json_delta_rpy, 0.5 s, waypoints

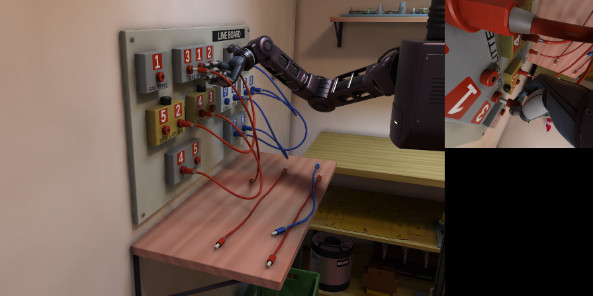R 589 -120 410, 61 75 25, 9 25 -97, 3, tips 13 28 105, 13 50 105, 6 38 52, -8 37 47, -18 35 43. Base. Camera 298 962 547, 21 -93 -30, -98 -22 0

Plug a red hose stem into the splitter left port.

{"arm": {"position": {"x": 7.8, "y": -1.7, "z": 0.3}, "rotation": {"roll": 0.2, "pitch": 0.0, "yaw": 0.0}, "grip": 0.00, "thumb": {"thumb_x": 2.2, "thumb_y": 14.2, "thumb_z": -4.5}, "index": {"index_x": 2.1, "index_y": -14.1, "index_z": -5.1}, "middle": {"middle_x": 0.0, "middle_y": 0.0, "middle_z": -0.1}, "ring": {"ring_x": -0.1, "ring_y": 0.2, "ring_z": -0.1}, "little": {"little_x": 0.5, "little_y": -0.8, "little_z": 0.1}}}
